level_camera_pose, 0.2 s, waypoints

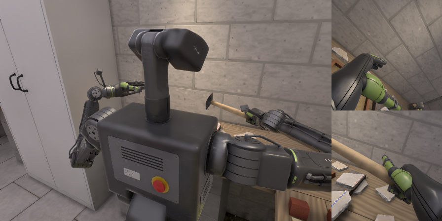R 353 429 787, -24 82 52, 44 -39 81, 0, tips 65 97 77, 21 34 65, 6 34 56, -11 33 52, -28 42 69. L -132 280 943, 99 0 -11, -11 -6 -99, 96, tips 15 12 123, 21 -106 124, 4 -106 125, -13 -107 122, -28 -104 102. Base. Camera 603, -1 41 91, 100 2 0
R588607447476582552544461581000t500500500i500500500m500500500r500500500l500500500 L467570486599500489489494401096t500500500i500500500m500500500r500500500l500500500 B500500500

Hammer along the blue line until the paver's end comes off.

R598636444498595530533472590000t500499502i500501496m500503500r500501497l500501499 L467570486599501489489494401096
